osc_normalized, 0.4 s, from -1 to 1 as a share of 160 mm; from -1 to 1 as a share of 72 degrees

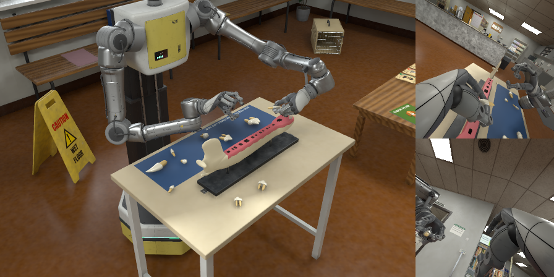R 568 1 252, 91 29 -29, 30 2 96, 30, tips 14 19 122, 16 83 123, 7 47 80, -11 43 71. L 616 154 216, -75 -44 -49, -54 84 8, 1, tips 18 -39 122, 19 -64 123, 7 -48 68, -11 -47 60. Base. Camera 1480 -1031 1064, -60 56 -57, 69 72 -1

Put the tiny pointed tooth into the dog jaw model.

[-0.138, -0.729, -0.137, -0.052, 0.129, 0.014, 0.43, 0.000, 0.000, 0.000, 0.000, 0.000, 0.000, 0.002, 0.000, 0.009, 0.000, 0.000, 0.000, -0.006, 0.222, -0.034, 0.075, -0.306, -0.119, 0.99, 0.000, 0.000, 0.006, 0.000, 0.000, 0.000, 0.000, 0.000, 0.000, 0.000, 0.000, 0.000, 0.000, 0.000, 0.000]
